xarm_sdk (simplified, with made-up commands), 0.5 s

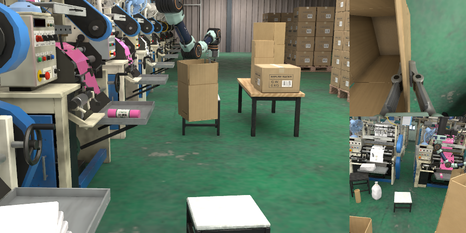R 391 -368 752, 5 3 -100, 7 -100 -2, 3. Base. Camera -2221 516 1017, 95 -23 -20, -24 -97 0
arm.set_servo_cartesian([390.6, -368.1, 751.9, -178.7, -3.1, 4.1])
arm.set_gripper_position(31)
base.move(0.0, 0.0, 0.0)

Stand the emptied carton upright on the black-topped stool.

arm.set_servo_cartesian([390.9, -368.2, 753.0, -178.2, -3.2, 4.0])
arm.set_gripper_position(0)
base.move(-10.1, -3.1, -1.5)
